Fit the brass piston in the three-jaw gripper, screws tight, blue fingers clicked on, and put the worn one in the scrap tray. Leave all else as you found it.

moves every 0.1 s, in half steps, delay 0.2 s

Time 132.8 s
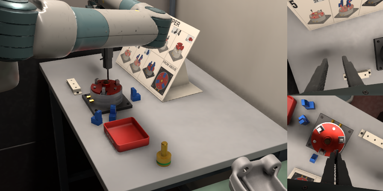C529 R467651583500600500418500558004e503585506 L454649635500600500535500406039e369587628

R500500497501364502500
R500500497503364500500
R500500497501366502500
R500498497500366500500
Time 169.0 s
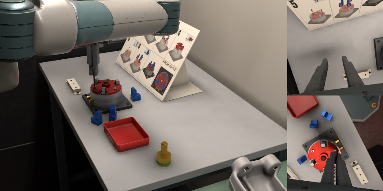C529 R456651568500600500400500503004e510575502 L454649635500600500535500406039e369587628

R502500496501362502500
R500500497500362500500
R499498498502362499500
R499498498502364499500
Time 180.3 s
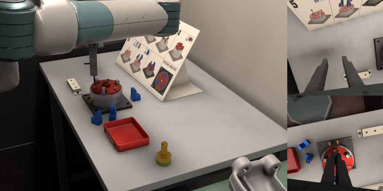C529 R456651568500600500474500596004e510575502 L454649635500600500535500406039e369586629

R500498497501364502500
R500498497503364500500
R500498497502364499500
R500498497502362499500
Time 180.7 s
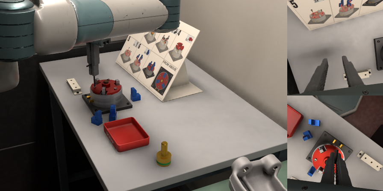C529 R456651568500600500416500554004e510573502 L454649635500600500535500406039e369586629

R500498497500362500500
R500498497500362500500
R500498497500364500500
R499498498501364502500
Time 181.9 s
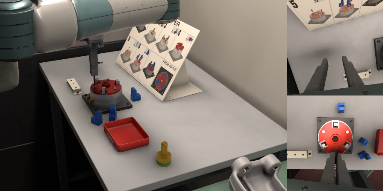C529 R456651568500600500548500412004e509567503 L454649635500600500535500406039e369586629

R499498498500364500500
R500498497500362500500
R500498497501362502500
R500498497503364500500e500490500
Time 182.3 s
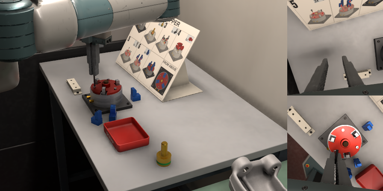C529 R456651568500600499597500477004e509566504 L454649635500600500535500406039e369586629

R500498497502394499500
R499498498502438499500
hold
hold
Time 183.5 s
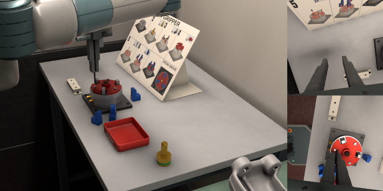C529 R457646568500600500593500538004e510562503 L454649635500600500535500406039e369586628

R512498493500624500500
R514500495500628500500
R514502495500630500500
R514502495500630500500
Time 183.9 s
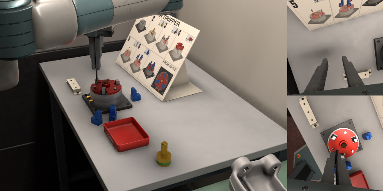C529 R459645567500600500594500467004e511562502 L454649635500600500535500406039e369586628

R514502495500630500500
R515500497500628500500e503498498
R515500497500628500500e505498494
R515500497500628500500
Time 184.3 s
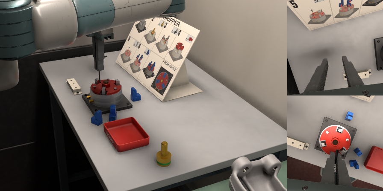C529 R461646567500600500551500414004e512563501 L454649635500600500535500406039e369586628

R514500495500630500500
R512502493500630500500
R514500495500630500500
R514500495500630500500
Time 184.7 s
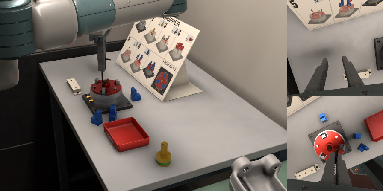C529 R464646567500600500474499404004e513562500 L454649635500600500535500406039e369585628

R514502495499630498500
R512502496499628498500
R512500496502628499500e502502499
R512500496502628499500e505502494
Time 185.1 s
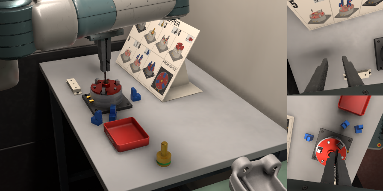C529 R467647567500600499408499461004e515564498 L454649635500600500535500406039e369586628

R514500495500630500500e505502494
R514500495500630500500
R514502495500630500500
R514502495500630500500
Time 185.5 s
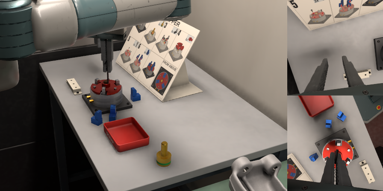C529 R469647567500600500408500539004e516564497 L454649635500600500535500406039e369586628

R514502495500630500500
R514500495500628500500
R514500495499628498500
R514500495499628498500e500504500
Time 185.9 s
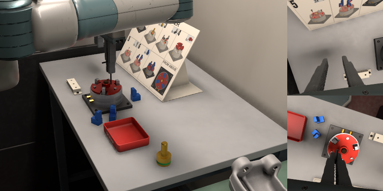C529 R472648566500600500464500593004e517565495 L454649635500600500535500406039e369586628

R514504495500622500500e502502499
R512506496500610500500
R509508496500582500500
R505510496500552500500
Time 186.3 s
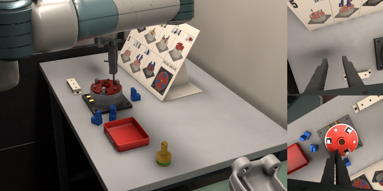C529 R474649566500600500537500593004e518565494 L454649635500600500535500406039e369586629

R502512496500526500500
R500514497500502500500
R500508497500456500500
R500504497502410499500
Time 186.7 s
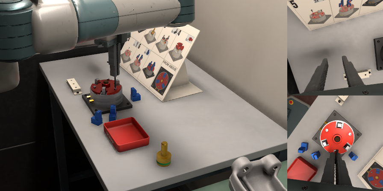C529 R475651566500600500557500582004e518567494 L454649635500600500535500406039e369586629

R500500497502378499500
R500500497502366499500
R500500497500364500500
R500500497501364502500
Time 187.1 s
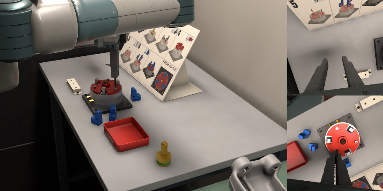C529 R475652566500600500496500600004e518567494 L454649635500600500535500407039e369586629

R500500497501364502500
R500500497503364500500
R500500497503364500500e500494500
R500500497502364499500
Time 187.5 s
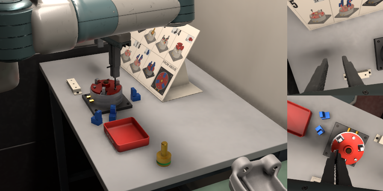C529 R475652566499600499430500572004e518567494 L454649635500600500535500406039e369586629

R500500497502364499500
R500500497502364499500
R500500497500364500500
R500500497500364500500
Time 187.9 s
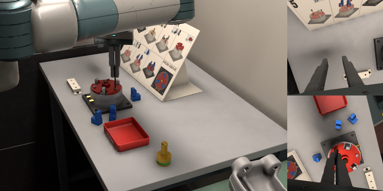C529 R475652566500600500401500485004e518565494 L454649635500600500535500406039e369586628

R500500497500364500500
R500500497500364500500
R500500497500364500500
R500500497500364500500
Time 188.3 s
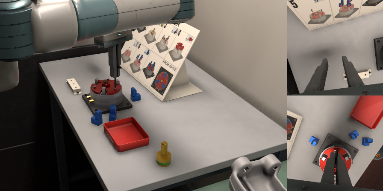C529 R475652566500600500445500416004e518565494 L454649635500600500535500406039e369586629

R500500497500362500500
R500500497500362500500
R500500497500364500500
R500500497500364500500
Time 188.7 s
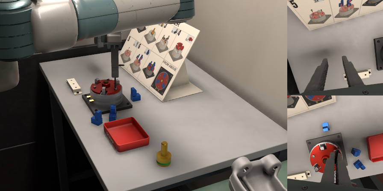C529 R475652566500600500526500404004e517565494 L454649635500600500535500406039e369586629

R500500497500364500500e496494505
R500500497502364499500
R500498497502364499500
R499498498502364499500
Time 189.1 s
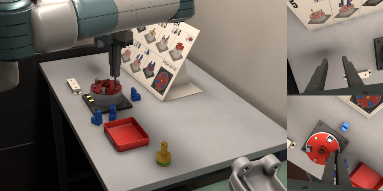C529 R475652566499600500589500455004e517564495 L454649635500600500535500406039e369586629

R499498498502366499500
R499498498502398499500
R500498497502442499500
hold
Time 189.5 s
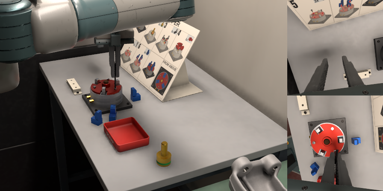C529 R475652566500600500595500532004e517564495 L454649635500600500535500406039e369586629

hold
hold
R500492497500510500500
R500488497500526500500
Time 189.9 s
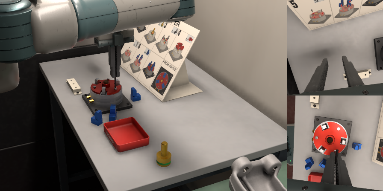C529 R475652566500600500591500540004e517564495 L454649635500600500535500406039e369586629

R500486497499564498500
R499492498499600498500
R498496497500624500500
R499498496500632500500e500496500
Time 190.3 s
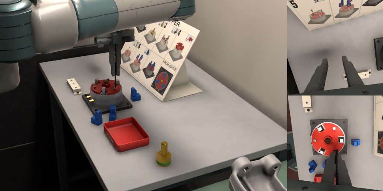C529 R475650566500600500600500508004e517563495 L454649635500600500535500406039e369586629

R499498496500634500500
R500498497500634500500
R499498498500634500500
R500498497500634500500
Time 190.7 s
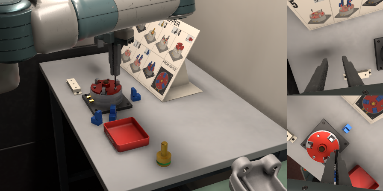C529 R475650566500600499580500440004e517562495 L454649635500600500535500406039e369587629

R499498496500634500500
R499498496500634500500
R499498496500634500500
R499498496500634500500
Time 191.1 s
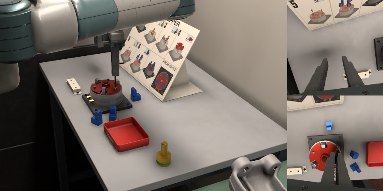C529 R475650566500600499500499400004e517563495 L454649635500600500535500406039e369587629

R499498496500634500500
R499498496500634500500
R499498496500634500500
R499498496499634498500
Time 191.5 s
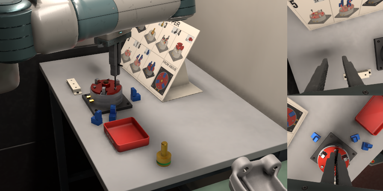C529 R475650566499600500426499432004e518563494 L454649635500600500535500406039e369587629

R498498497499636498500
R499498498499636498500
R499498498502634499500
R499498498502634499500e498500501
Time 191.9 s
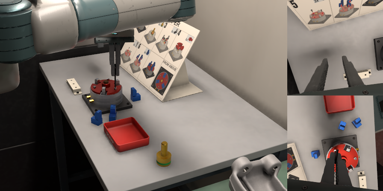C529 R475650566500600499400500509004e518564494 L454649635500600500535500406039e369587629

R499498496502634499500
R499498496500634500500
R498500497500634500500
R499498498500634500500e496504505
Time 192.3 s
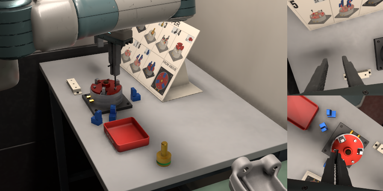C529 R475650566500600500439500580004e518564494 L454649635500600500535500406039e369585628

R499498498500632500500
R500502497500598500500
R500506497500550500500
R500508497500480500500
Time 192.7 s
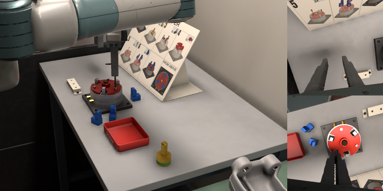C529 R475650566500600500512500599004e518564494 L454649635500600500535500406039e369586629

R499504496500420500500
R500502497500382500500
R500502497500366500500
R500500497502362499500
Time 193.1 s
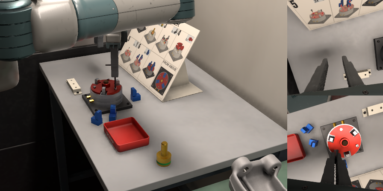C529 R475651566500600500480500598004e518565494 L454649635500600500535500407039e369586628

R500500497503362500500
R500500497503362500500e498496504
R500502497500362500500
R500502497502362499500
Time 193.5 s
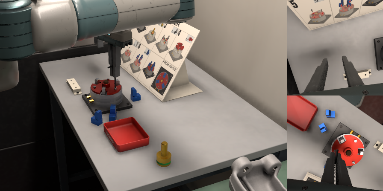C529 R475651566500600500419500559004e518565494 L454649635500600500535500406039e369586628

R500502497502362499500
R500500497501362502500
R502500499501362502500
R502500499500362500500
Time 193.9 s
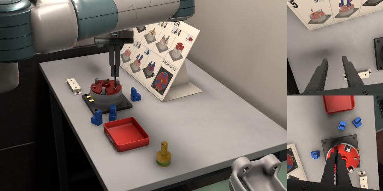C529 R475651566500600500402500479004e518564495 L454649635500600500535500406039e369586629

R500502497500360500500
R500502497502360499500e496498505
R500502497502362499500
R500502497500362500500
